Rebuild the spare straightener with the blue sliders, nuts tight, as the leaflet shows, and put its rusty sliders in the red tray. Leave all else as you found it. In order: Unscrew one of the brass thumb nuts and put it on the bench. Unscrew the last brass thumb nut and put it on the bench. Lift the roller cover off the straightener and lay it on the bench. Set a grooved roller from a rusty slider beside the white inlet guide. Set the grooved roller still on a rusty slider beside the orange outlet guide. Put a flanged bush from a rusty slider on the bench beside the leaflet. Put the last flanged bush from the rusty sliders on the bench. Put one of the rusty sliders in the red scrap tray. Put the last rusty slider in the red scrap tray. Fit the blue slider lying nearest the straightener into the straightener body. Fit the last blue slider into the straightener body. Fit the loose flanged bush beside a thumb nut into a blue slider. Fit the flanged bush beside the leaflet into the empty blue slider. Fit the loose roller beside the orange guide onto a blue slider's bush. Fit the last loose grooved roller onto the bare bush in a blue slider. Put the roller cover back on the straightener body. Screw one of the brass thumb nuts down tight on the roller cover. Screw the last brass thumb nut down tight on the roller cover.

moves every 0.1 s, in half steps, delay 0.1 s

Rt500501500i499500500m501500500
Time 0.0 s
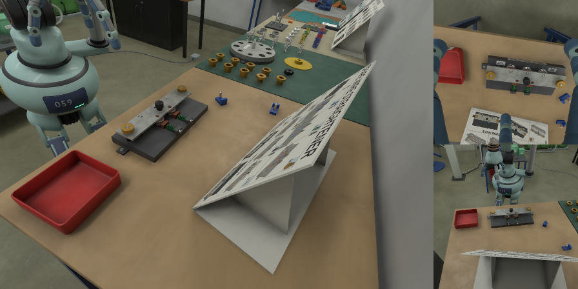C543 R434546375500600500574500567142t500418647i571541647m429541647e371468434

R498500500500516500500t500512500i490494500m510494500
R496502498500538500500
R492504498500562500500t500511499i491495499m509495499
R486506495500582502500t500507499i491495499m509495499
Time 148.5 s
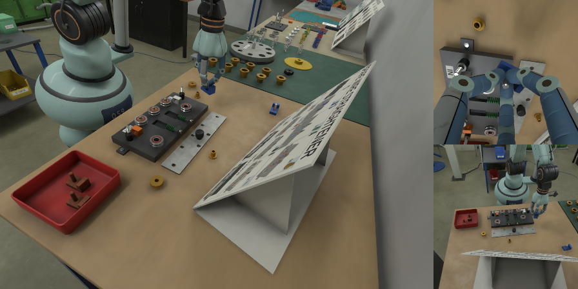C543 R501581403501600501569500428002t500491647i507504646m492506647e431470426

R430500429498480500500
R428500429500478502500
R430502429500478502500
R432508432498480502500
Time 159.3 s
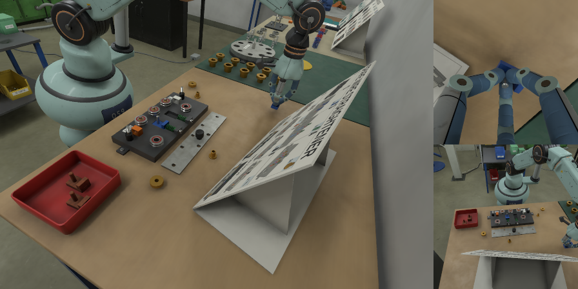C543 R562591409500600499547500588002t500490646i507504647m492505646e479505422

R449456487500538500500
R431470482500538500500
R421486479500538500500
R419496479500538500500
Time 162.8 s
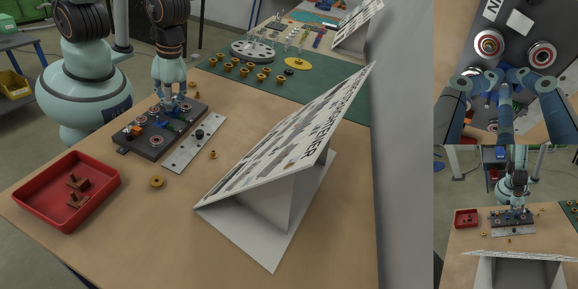C543 R478593386500600499589500454002t500490646i507504646m492504646e428469424

hold
R500502500
hold
hold
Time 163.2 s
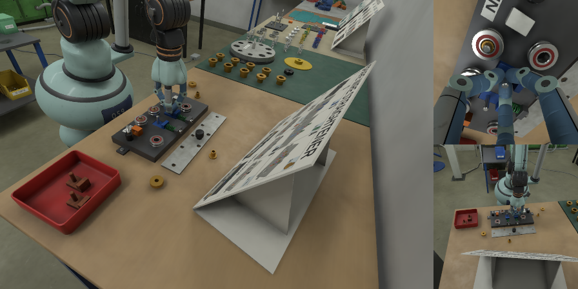C543 R478595385500600499589500454002t500490646i507504646m492504646e429470423

R500506500
R500512500
hold
hold
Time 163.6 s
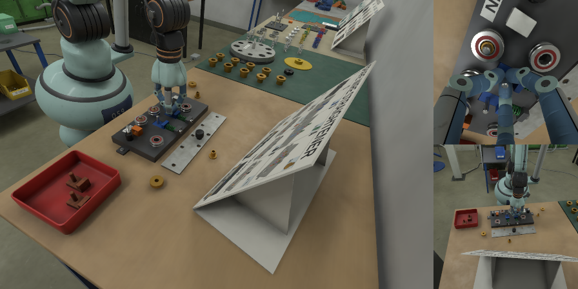C543 R478596385500600499589500454002t500490646i507504646m492504646e429470422

R500502500t500510495i490493493m510492493
Rt500503499i496497498m504497498
Rt500499500i501500500m499500500
Rt500497500i503501500m497502500
Rt500495500i504502500m496502500
Rt500489500i511507500m490506500
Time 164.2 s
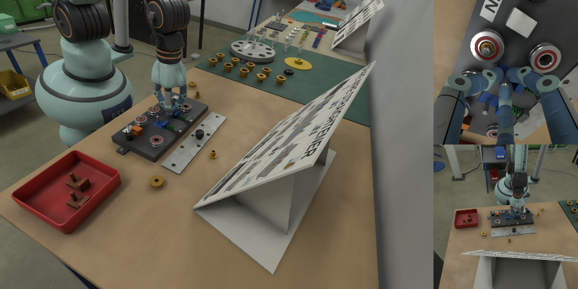C543 R478596385500600499589499454007t500487647i509505647m490505646e429470422

Rt500492500i509506500m492505500
hold
Ri502501500
hold
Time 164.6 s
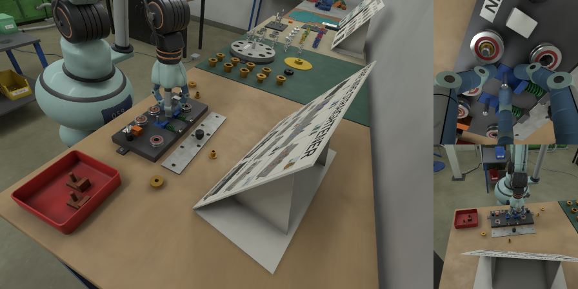C543 R478596385500600499589499454026t500479647i518510646m482510646e430470422

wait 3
R500498500
hold
hold
R500498500
R500492500
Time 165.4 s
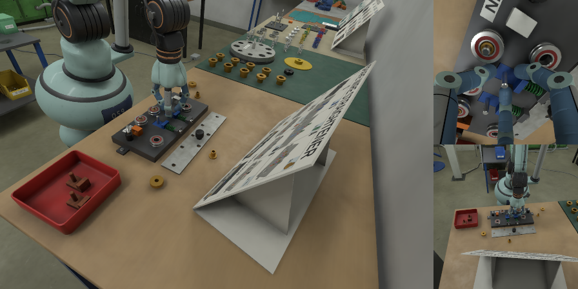C543 R478596385500600499589499454026t500479647i518510646m481510646e429470422

R500484500
R500472500
R502460502
R507458514
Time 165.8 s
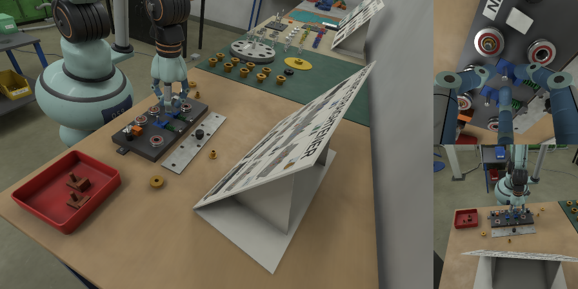C543 R478591386500600499589499454026t500479647i518510646m481510646e427469424

R514462529
R527474552
R538486573
R545494583502498500500
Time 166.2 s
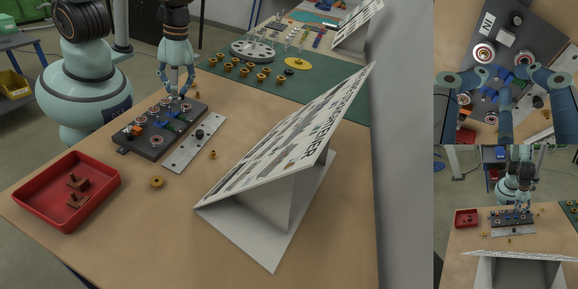C543 R482584394500600499589499454026t500479647i518510646m481510646e422467428

R547500587
R547506587
R543514583
R534528564
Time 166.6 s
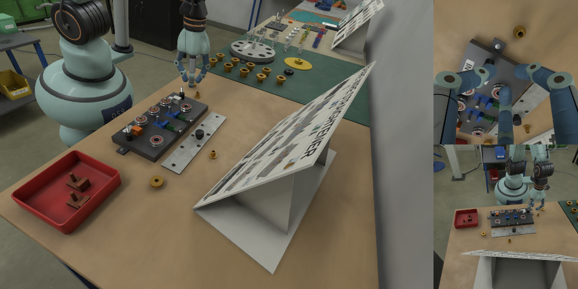C543 R492584413500600499589500455026t500479647i518510646m481510646e424468429

R523540542
R513538521
R503526508
R500512502
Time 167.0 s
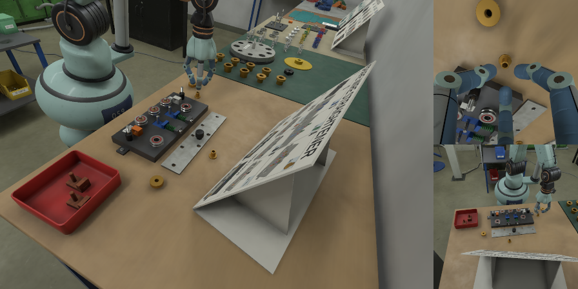C543 R496592421500600499589500455026t500479647i518510646m481510646e432470429

hold
hold
R500516500500498500500
R500530502
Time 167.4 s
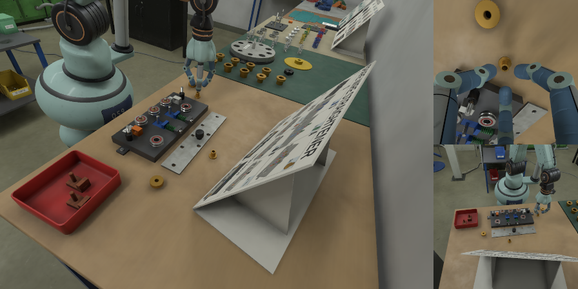C543 R496593422500600500589500455026t500479647i518510646m481510646e433470429

R500530500
R500522500
R500518500
R500512500
